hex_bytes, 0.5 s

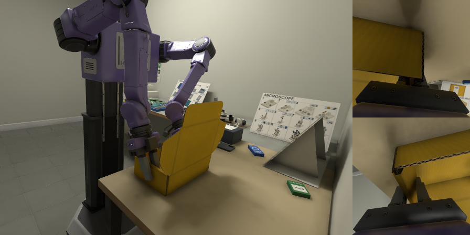R -45 318 510, 34 91 -24, 67 -5 74, 26. L 102 325 673, 46 79 -41, 67 0 74, 13. Base. Camera 1106, 2 25 97, 100 -9 0

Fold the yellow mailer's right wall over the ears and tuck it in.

8297F68698916507CCB99800800800800800800FEF800800800
